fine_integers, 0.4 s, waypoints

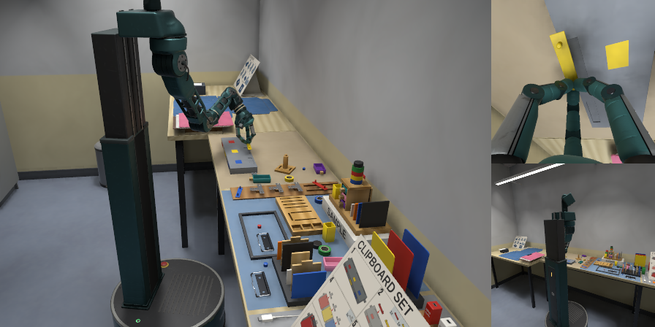R 328 414 878, 15 11 -98, -84 54 -7, 1, tips 0 -8 152, 8 5 152, -7 4 152. Base. Camera 510 -1445 1569, -9 91 -40, 99 11 1
32828,41380,87848,-14240,25905,280,86,0,-835,15211,797,460,15221,-748,432,15248,0,0,0

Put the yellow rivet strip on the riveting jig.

31961,42918,86106,-14353,25844,291,0,0,-38,14782,-299,-337,14521,262,-274,14635,6,0,0
